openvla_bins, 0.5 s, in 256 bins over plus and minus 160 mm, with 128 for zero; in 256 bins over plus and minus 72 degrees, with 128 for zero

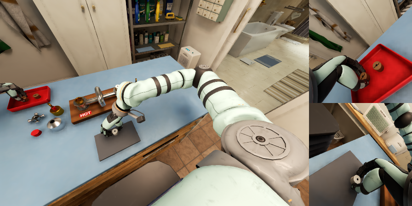R -170 119 442, -8 60 79, -86 35 -36, 27, tips 13 21 104, 20 60 105, 5 60 105. L -649 -25 507, -8 60 80, 57 68 -46, 17, tips 13 -24 104, 20 -53 105, 5 -54 105. Base. Camera 466, 8 -60 -79

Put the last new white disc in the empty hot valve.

128 128 128 128 128 128 80 128 130 128 128 125 128 129 125 128 128 128 129 127 128 128 7 127 130 129 128 127 128 128 127 128 128 128 128
